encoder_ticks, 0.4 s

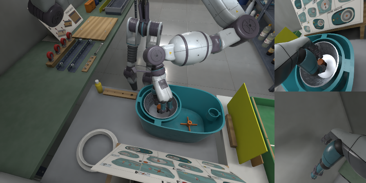R joints 74 14 -27 119 10 -102 99, 727 -32 779, 68 60 -43, 70 -71 11, 119, tips 21 -14 152, 30 130 154, 6 130 155. L joints 39 54 -52 118 17 -98 99, 567 326 139, 0 1 -100, -65 -76 -1, 27, tips 25 -34 153, 31 -83 154, 2 -79 155. Torso joints 552. Camera 973 385 749, -57 -26 -78, -38 92 -2
2896,2206,1743,3404,2165,886,3179,119,21,-14,152,30,130,154,6,130,155,2494,2658,1451,3387,2244,935,3176,27,25,-34,153,31,-83,154,2,-79,155,552

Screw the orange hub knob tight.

2895,2206,1743,3404,2165,886,3179,119,21,-14,152,30,130,154,6,130,155,2494,2658,1451,3387,2244,935,3176,1,29,-47,152,25,-76,154,5,-68,153,552
